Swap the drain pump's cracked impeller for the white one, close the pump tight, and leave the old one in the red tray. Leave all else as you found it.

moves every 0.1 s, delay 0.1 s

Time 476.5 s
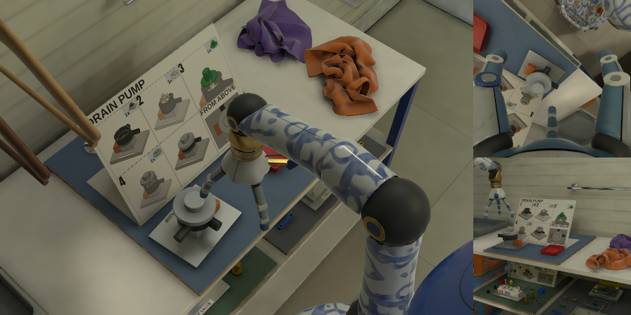C553 R507775436500600500446499416142t500418647i571541647m429541647e557693375

hold
R500497500
R500492500e500492500
R500484500e500483500
R500478500e500479500
R500475500e501479499
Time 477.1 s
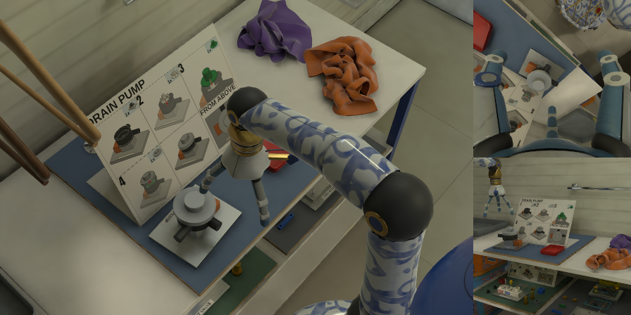C553 R507770436500600500446499416142t500418647i571541647m429541647e557690375

R500476500e501480500
R500480500e500480500
R500481500e500480500
R500479500e500480500
R501480501e500480500
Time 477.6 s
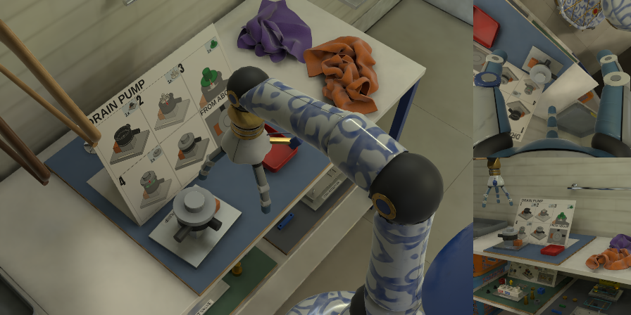C553 R507757436500600500446499416142t500418647i571541647m429541647e558678375

R500482500e499480500
R500486500e498480501
R500492500e499487501
R500498500
hold
